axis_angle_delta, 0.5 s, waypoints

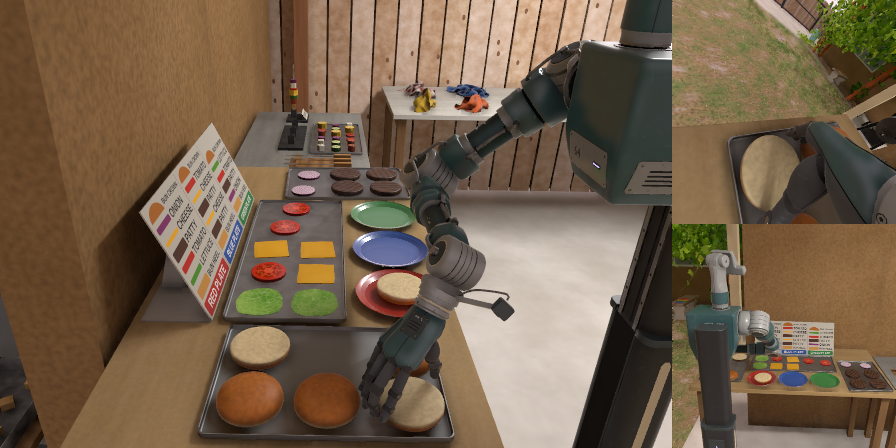R 387 184 34, 2 0 -100, 73 69 1, 96, tips 15 -21 118, 21 113 121, 4 114 121, -13 115 117, -28 109 99. Base. Camera 513 822 639, -1 -90 -43, -100 0 2

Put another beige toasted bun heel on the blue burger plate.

position: 0.0 0.1 -1.7; rotation: 0.77 -0.37 0.51 0.2; thumb: 0.0 0.1 0.1; index: 0.0 -0.1 0.0; middle: 0.0 -0.1 0.1; ring: 0.0 -0.2 0.1; little: 0.0 -0.2 0.1
base: 0.0 0.0 0.0
